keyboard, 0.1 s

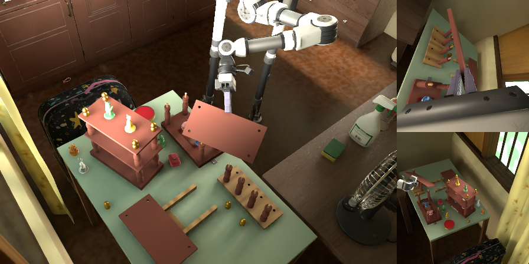R 161 983 873, 4 53 -84, -26 -81 -52, 9. Base. Camera 1276, 4 79 61, 100 -5 0

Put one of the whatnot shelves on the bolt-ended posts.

> x9 B -16 -19 0.6
